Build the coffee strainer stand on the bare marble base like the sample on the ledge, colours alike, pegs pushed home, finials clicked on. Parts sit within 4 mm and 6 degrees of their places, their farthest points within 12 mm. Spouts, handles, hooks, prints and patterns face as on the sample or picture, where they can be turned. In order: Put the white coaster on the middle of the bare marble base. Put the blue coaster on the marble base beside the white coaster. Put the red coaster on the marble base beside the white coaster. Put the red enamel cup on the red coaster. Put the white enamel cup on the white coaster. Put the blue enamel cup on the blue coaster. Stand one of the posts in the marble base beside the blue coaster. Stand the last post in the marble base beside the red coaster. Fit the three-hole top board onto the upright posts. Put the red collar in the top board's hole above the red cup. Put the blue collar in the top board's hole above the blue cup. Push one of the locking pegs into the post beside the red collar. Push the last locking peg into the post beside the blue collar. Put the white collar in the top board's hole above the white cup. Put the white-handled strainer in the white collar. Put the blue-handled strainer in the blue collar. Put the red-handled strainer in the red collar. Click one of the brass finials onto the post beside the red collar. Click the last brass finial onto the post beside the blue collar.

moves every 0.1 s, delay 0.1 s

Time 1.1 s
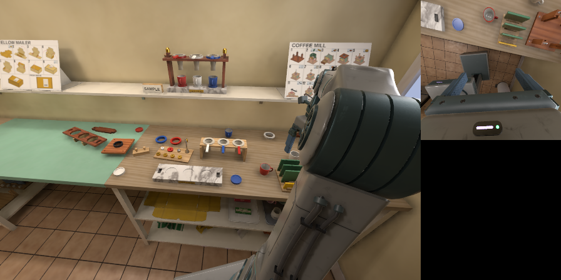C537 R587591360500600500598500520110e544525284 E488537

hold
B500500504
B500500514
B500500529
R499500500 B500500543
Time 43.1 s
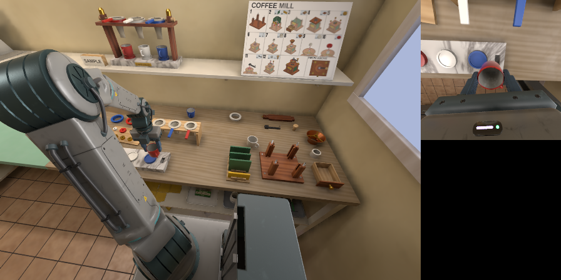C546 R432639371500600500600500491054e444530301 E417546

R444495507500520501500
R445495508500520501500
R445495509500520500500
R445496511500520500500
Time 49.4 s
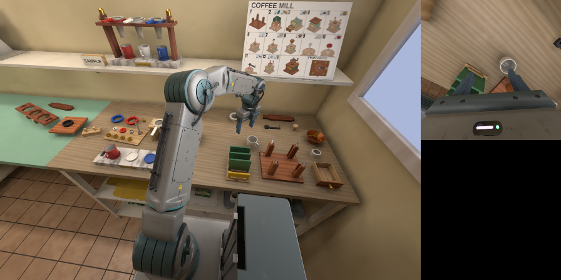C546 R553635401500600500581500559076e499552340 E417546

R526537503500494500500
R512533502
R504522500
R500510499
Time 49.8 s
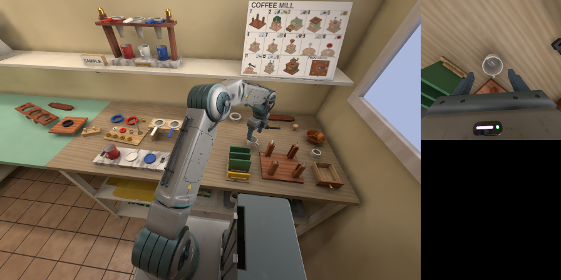C546 R563648402499600500577500564076e505559343 E417546

hold
hold
hold
R500505503500499500500
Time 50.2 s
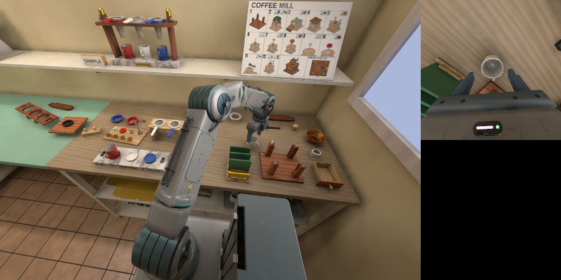C546 R563650402500600500577500564076e505560344 E417546

R500510506500498500500
R500516505
R500518502500499500500
R500517500
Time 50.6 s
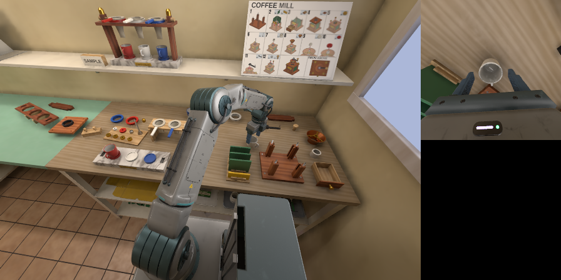C546 R563655403500600500575500566076e506562345 E417546

R500513500
hold
R499502500
hold
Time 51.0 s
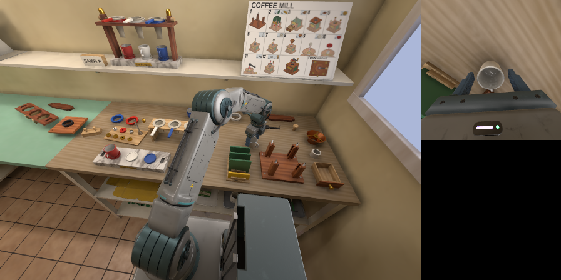C546 R563660403500600500575500566076e507565347 E417546

R500500500
R500500500500500500460
R500500499500500500460
R500500500500500500460
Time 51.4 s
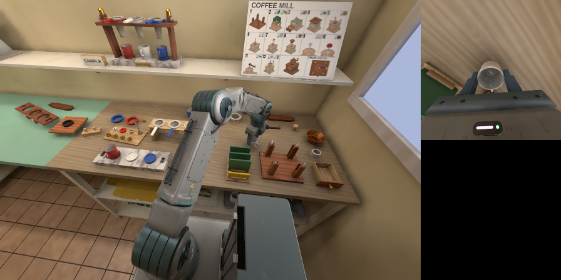C546 R563660404500600500575500566054e507565347 E417546

R500500500500500500490
R500498500500500500490
R500490500500500500490
R498480500
R491467498500501500500
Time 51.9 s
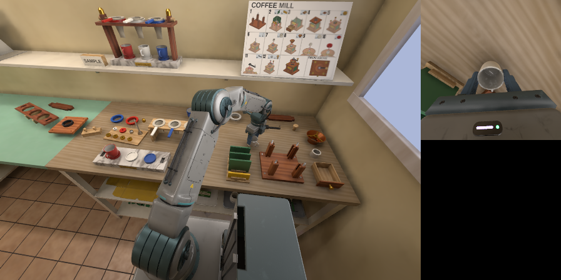C546 R563657403500600500575500566054e506564346 E417546

R482459496500503500500
R469460494500505500500
R457468493500507500500
R450474492500508500500
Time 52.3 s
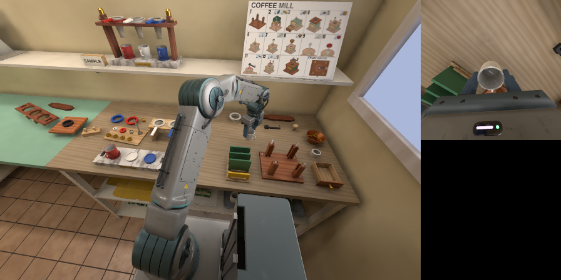C546 R550640401500600501580500561054e496551339 E417546

R449476492499508500500e463475482
R448478491499507500500e464477481
R447481492500507500500
R447483491500508500500
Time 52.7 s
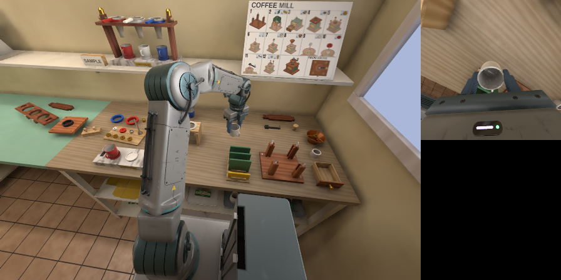C546 R531632398500600500585499553054e484543333 E417546

R447485491500509500500
R445488491499508501500
R445490491499508501500
R445493491500508500500
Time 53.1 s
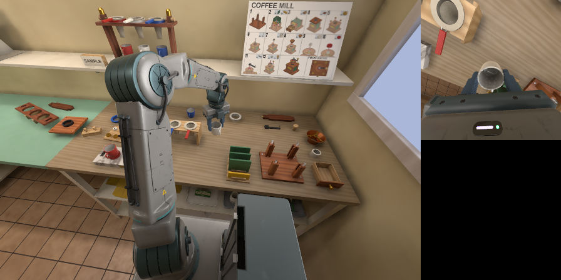C546 R505626394500600500592500540054e470533321 E417546

R444496491500508500500
R444498490500509500500
R444499491500509501500
R444500491500508501500
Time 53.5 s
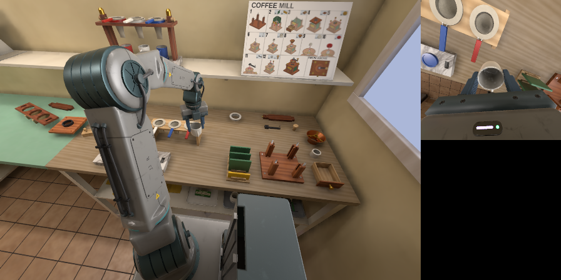C546 R484625390501600500596499530054e464530314 E417546

R444500491500508500500
R445502491500508500500
R444503491500509500500
R444504491500509501500
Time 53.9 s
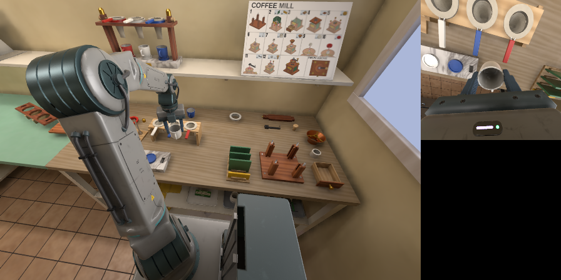C546 R457625386501600500599499516054e455528307 E417546

R444505491500508501500
R445507491500508500500
R445508491500508500500
R445510491500508500500
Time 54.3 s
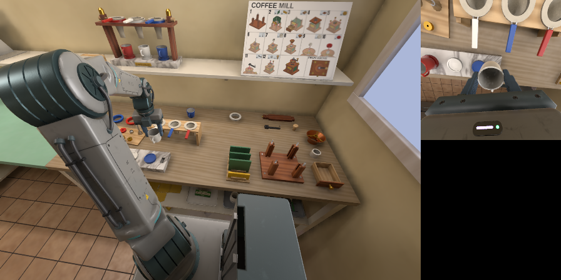C546 R436628383501600500600499505054e449529305 E417546

R446510490500508500500
R446513490500508501500
R448516492500508501500
R460527494500506500500
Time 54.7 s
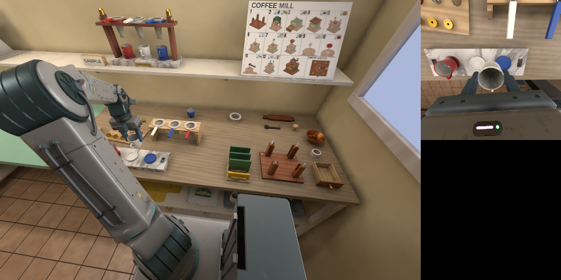C546 R413633378500600500600500493054e439533305 E417546

R472535496500504500500
R486532498
R496522499
R501511499
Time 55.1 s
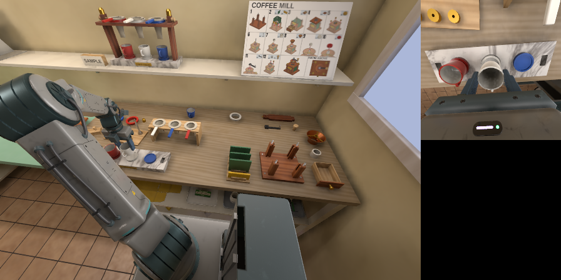C546 R403646377501600499599499488054e430539308 E417546

hold
hold
R500499501500501500500
hold
R500500500
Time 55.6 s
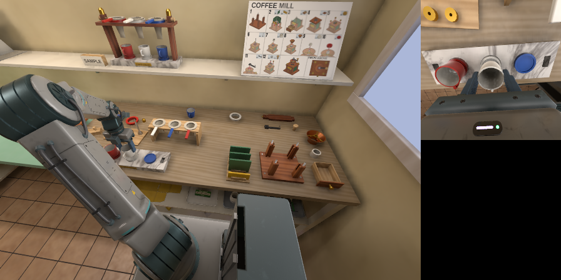C546 R403647377500600499599500487054e429540309 E417546

R500501499
R500505500
R501509500500500501500
R501511500
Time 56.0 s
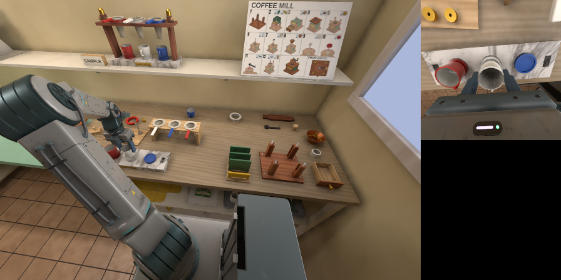C546 R403649377500600499599500487054e428541310 E417546

R501509500
hold
hold
R500501500500500500514
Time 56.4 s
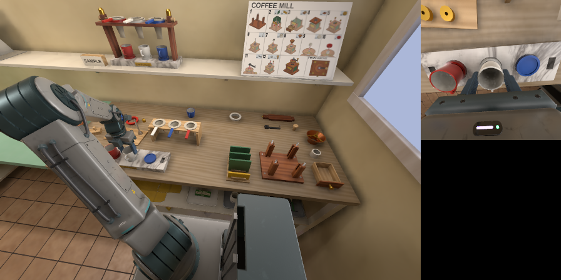C546 R403652377499600499599501487054e428542311 E417546

hold
hold
hold
hold
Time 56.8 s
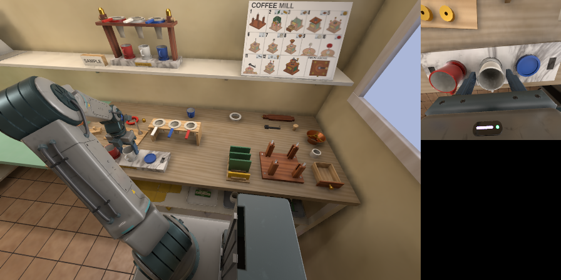C546 R403652377499600499599501487068e428542311 E417546

hold
R500492500
R500481500
R502468503501500500500
R507462509502500500509
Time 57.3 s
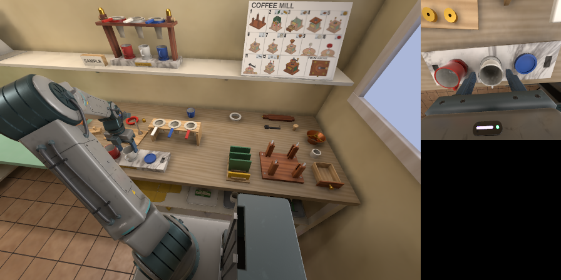C546 R403647377499600500599501487068e429540309 E417546

R516466521504500499500
R526476533507501499500
R531487540508501499500
R534495542509501498500
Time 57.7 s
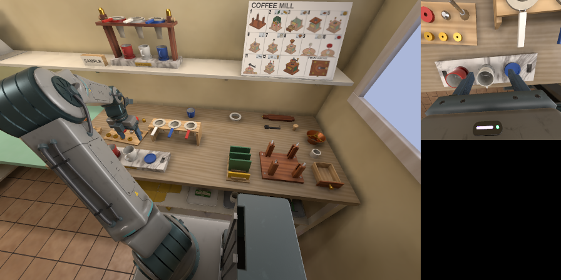C546 R413633390500600509599501487077e435537309 E417546

R534499543509501498500
R533499544509501498500
R534498544510501499500
R534499543510500499500
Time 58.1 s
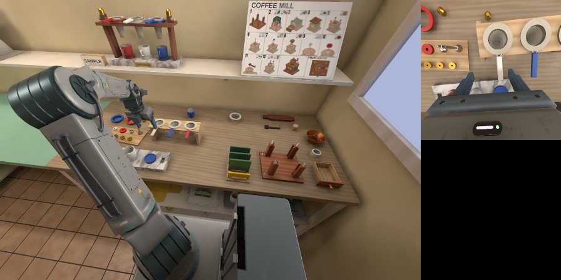C546 R428633408503598522599500485077e437540316 E417546

R534498543509500498500
R534499543509501498500
R534500543509501498500
R534501543510501499500
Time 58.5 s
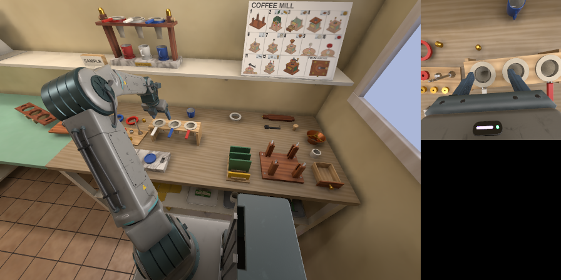C546 R442633427506594534599500484077e441544326 E417546

R533503543510501499500
R533504542510501499500
R533506542509501498500
R533508542509501498500
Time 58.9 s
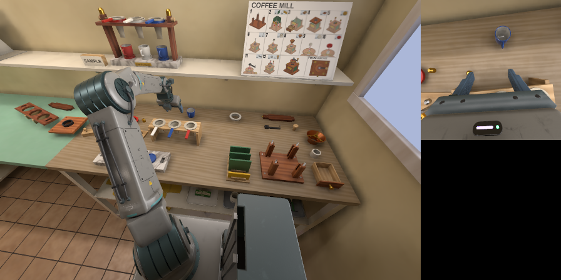C546 R455634443508589545599500483077e445549333 E417546

R531512542509500499500
R528516541508500499500
R522523537506501499500
R514527531
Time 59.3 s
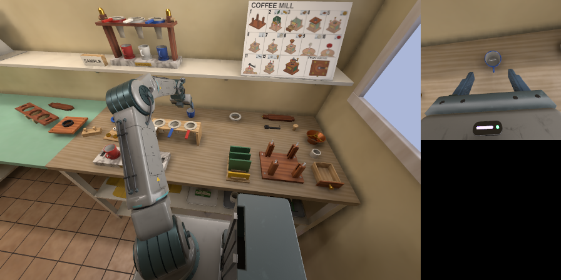C546 R469641462510583555598500482077e453562348 E417546

R506524522502500500500
R502517513
R500508505
R500502501
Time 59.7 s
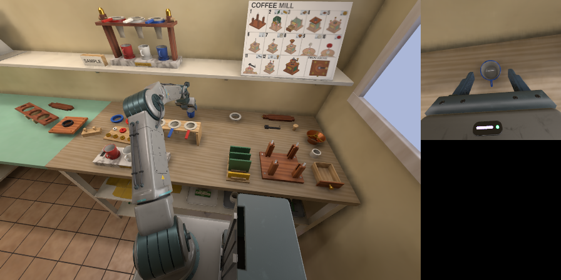C546 R471649469510582557598500481077e455570353 E417546

hold
hold
R500505504
R501511508
R502517512
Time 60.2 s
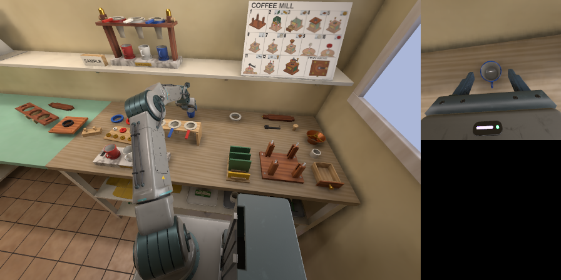C546 R471651471510582557598500481077e455573355 E417546

R502518513500501500500
R501516512
R500512509
R501506504
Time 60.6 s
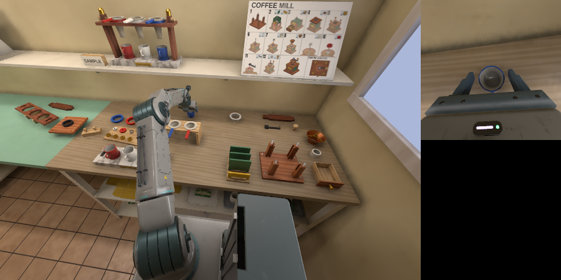C546 R472657475511582556598500481077e456580359 E417546

R501502501
hold
hold
R500500500500500500460
R500499500500500500460
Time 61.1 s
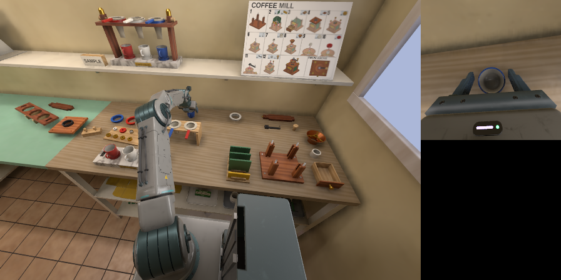C546 R472659476511582557598500481076e457582360 E417546

R500500499500500500460
R500500500500500500490
R500498500500500500490
R500490500500500500490
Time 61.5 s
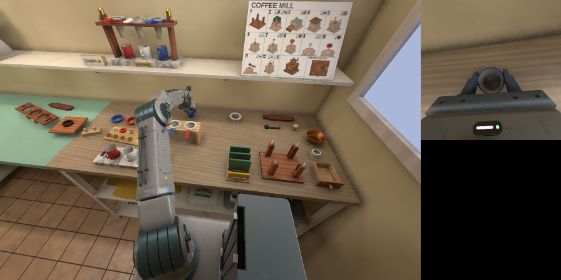C546 R472659476511582557598501481054e457582360 E417546

R497480497
R487472488
R476468479
R468467472e472466474
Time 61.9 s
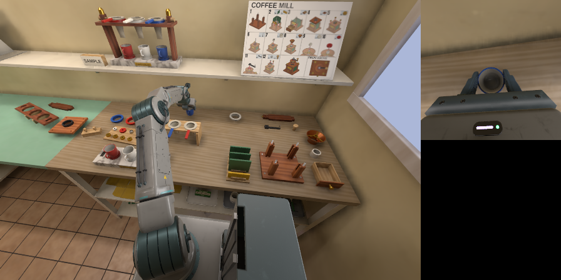C546 R470652474511582557598501481054e455577357 E417546

R465468469
R464469469500499499500
R464469469
R465471470
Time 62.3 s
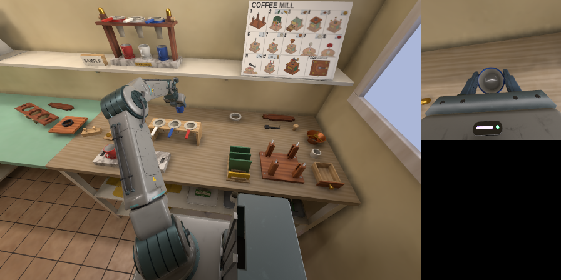C546 R455638461511581557598500481054e444562345 E417546

R468473473499500500500
R476479480
R485487486
R493494493
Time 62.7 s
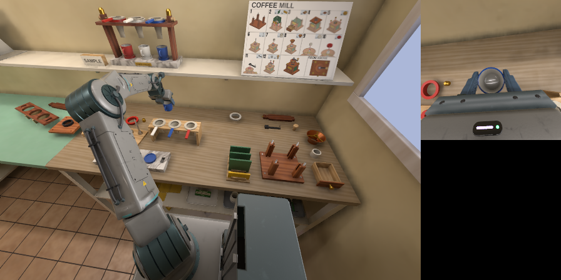C546 R442626450511582557598500482054e435552332 E417546

hold
hold
hold
B497500500
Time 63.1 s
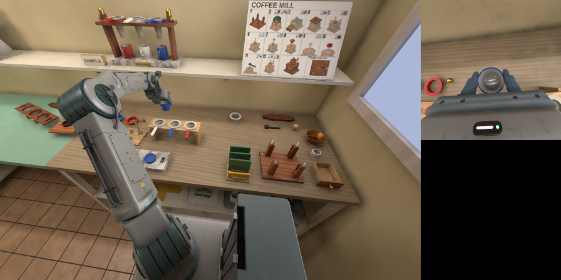C546 R440625448511582556598500482054e435552331 E417546

B488500500
B475500500
R502499500 B462500500
B451500499
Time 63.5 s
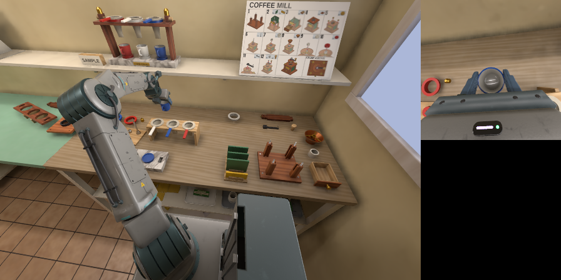C546 R441625448511582556598499482054e435552331 E417546

B443500499
B437500499
B435500499
B437500499
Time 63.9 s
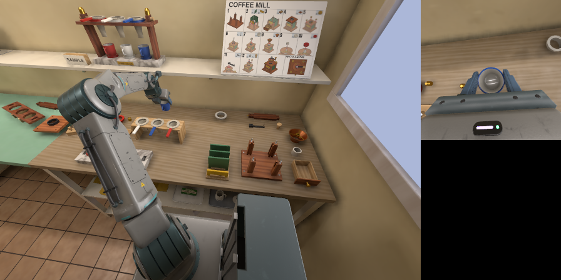C546 R440625449511582556598500482054e435552331 E417546

B442500499
B449500499
B458500499
B470500500
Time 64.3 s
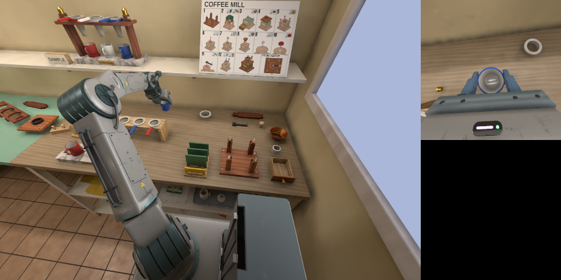C546 R440625449510582556598500482054e435552331 E417546

B483500500
hold
hold
hold
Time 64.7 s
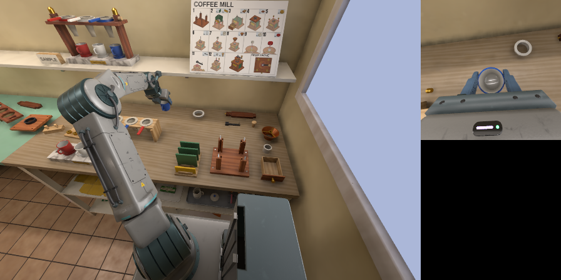C546 R440625449510582556598500482054e435552331 E417546

hold
hold
R493499494
R485498487
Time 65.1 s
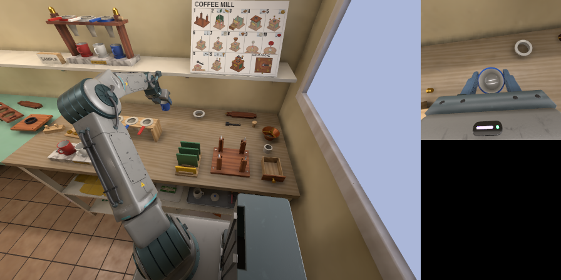C546 R440625449511582556598500482054e435552331 E417546

R475496478
R467496472500499500500
R462495467
R460496465
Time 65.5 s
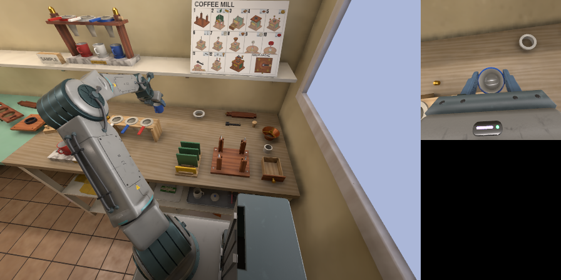C546 R428624439510582557599500483054e428548320 E417546

R459496465500499500500
R459498465
R459498465
R458499464500499500500
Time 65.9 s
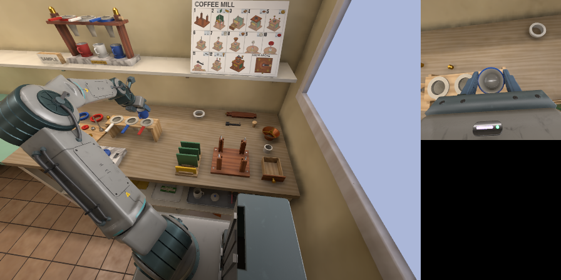C546 R413623426509582557599500484054e422546310 E417546

R458500465
R459501465
R459504465
R460507465500499499500
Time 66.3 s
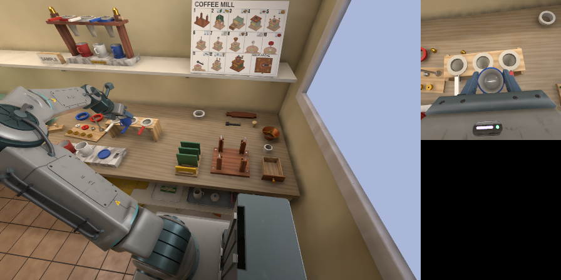C546 R395623410509582557599500485054e414546297 E417546

R460510466
R460514466500499500500
R462518468
R465523470500499500500
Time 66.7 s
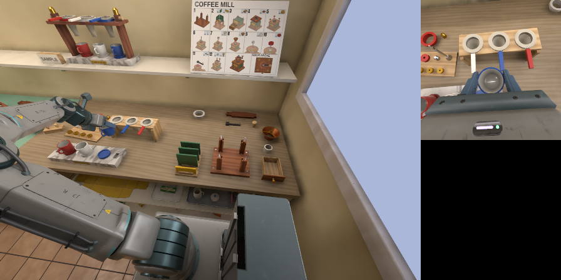C546 R378627396509582557599499486054e407550286 E417546

R473531477
R482536485
R492532494
R498522498
